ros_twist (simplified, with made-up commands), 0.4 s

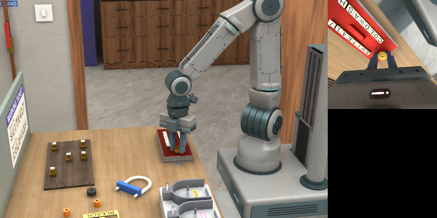R 343 15 45, -1 0 -100, -77 64 1, 25. Base. Camera 578 1313 737, -13 -91 -39, -99 14 0

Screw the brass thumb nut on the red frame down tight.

twist: {linear: {x: 0.000, y: 0.000, z: 0.000}, angular: {x: 0.01, y: 0.00, z: -0.08}}
gripper: {position: 0.035}
cmd_vel: {linear: {x: 0.000, y: 0.000}, angular: {z: 0.000}}
